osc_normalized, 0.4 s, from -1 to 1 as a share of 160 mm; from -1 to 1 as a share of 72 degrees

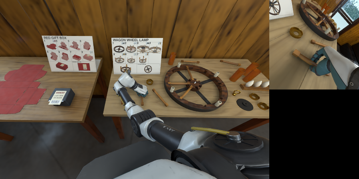R 514 -243 816, 0 0 -100, -26 -96 0, 13, tips 15 34 124, 23 62 126, 7 62 125, -10 40 63, -21 39 57. Base. Camera 68 -28 1503, 58 -21 -78, -34 -94 0

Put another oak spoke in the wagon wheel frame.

[-0.003, -0.043, 0.449, 0.000, 0.000, -0.004, 0.99, 0.001, -0.006, -0.002, -0.002, -0.009, -0.005, -0.002, -0.007, -0.002, 0.000, 0.000, -0.015, -0.003, 0.002, -0.013, 0.000, 0.000, 0.000]
